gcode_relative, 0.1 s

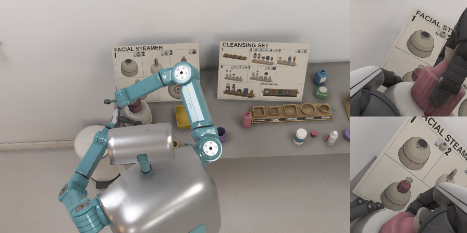R 564 -157 144, 0 0 -100, 72 -69 0, 52, tips 14 12 124, 21 78 125, 4 79 125. L 563 -147 81, -7 -94 -34, -100 8 -1, 96, tips 16 21 118, 22 -112 120, 4 -114 121. Base. Camera -472 162 1604, 49 -25 -83, -52 -85 -5

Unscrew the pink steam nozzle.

T1 G91 G1 X0.0 Y0.6 Z0.1 A-0.2 B-0.1 C11.6 S36.9
T1 M100 (thumb) 0.2 -1.2 -0.2
T1 M100 (middle) -0.8 1.1 0.0
T2 M100 (thumb) 0.0 1.2 0.0
